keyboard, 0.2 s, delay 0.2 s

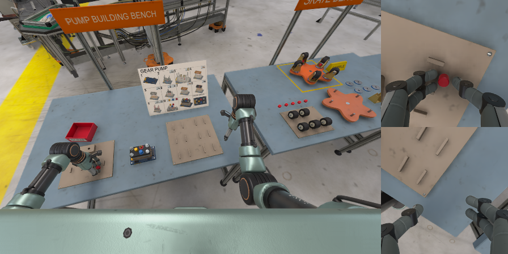R 213 655 399, 0 100 0, 58 0 81, 69, tips 0 -44 146, 12 43 147, -12 43 146. L -502 759 244, -2 100 4, 48 4 -87, 23, tips 0 21 146, 12 -20 147, -12 -19 146. Base. Head 0 56. Camera 777, 0 83 55, 100 0 0

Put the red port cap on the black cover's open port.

L> x11 thumb 0 -2 0 index 0 1 0
